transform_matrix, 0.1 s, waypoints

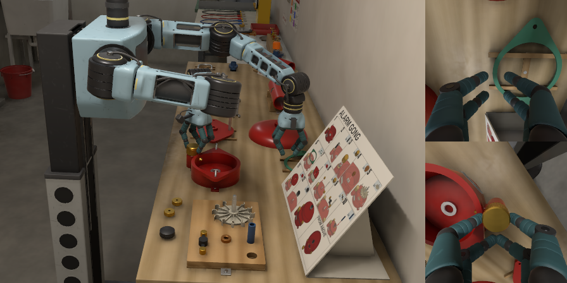R 282 56 67, 0 0 -100, -76 65 0, 34, tips 19 -25 131, 19 25 131, -19 6 125, -19 -5 125. L 575 64 63, 0 0 -100, 100 1 0, 24, tips 19 20 131, 19 -20 131, -19 -20 131, -19 20 131. Base. Camera 335 -1371 733, 0 91 -41, 100 2 4
right matrix: -0.655 -0.756 -0.002 0.282 -0.756 0.655 -0.001 0.056 0.003 0.001 -1.000 0.067; gripper: 0.034; thumb: 0.019 -0.025 0.131; index: 0.019 0.025 0.131; middle: -0.019 0.006 0.125; ring: -0.019 -0.005 0.125
left matrix: -0.010 1.000 0.003 0.575 1.000 0.010 -0.003 0.064 -0.003 0.003 -1.000 0.063; gripper: 0.024; thumb: 0.019 0.020 0.131; index: 0.019 -0.020 0.131; middle: -0.019 -0.020 0.131; ring: -0.019 0.020 0.131
base: 0.000 0.000 0.000

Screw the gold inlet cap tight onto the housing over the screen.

right matrix: -0.964 0.267 0.004 0.288 0.267 0.964 0.000 0.037 -0.004 0.001 -1.000 0.067; gripper: 0.021; thumb: 0.019 -0.002 0.122; index: 0.019 -0.010 0.115; middle: -0.019 -0.006 0.118; ring: -0.019 0.007 0.118
left matrix: -0.010 1.000 0.003 0.576 1.000 0.010 -0.001 0.064 -0.001 0.003 -1.000 0.063; thumb: 0.019 0.020 0.130
base: 0.001 0.001 0.000
